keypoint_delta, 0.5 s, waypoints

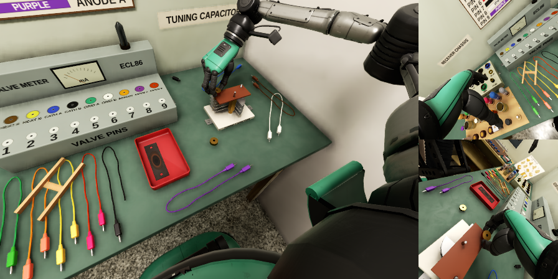R 50 356 446, 1 100 0, -75 1 -66, 18, tips 14 30 124, 23 64 125, 6 63 125, -10 41 57, -22 41 52. L -454 189 -25, 0 100 0, 46 0 -89, 96, tips 15 12 123, 21 -106 124, 4 -106 125, -13 -107 122, -28 -104 102. Base. Head -28 47. Camera 1260, 6 81 58, 100 -7 0

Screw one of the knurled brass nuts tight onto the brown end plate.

R501500500491501464504501531t503513497i499495499m501494498r500500499l500501499 L500500500 B500500500
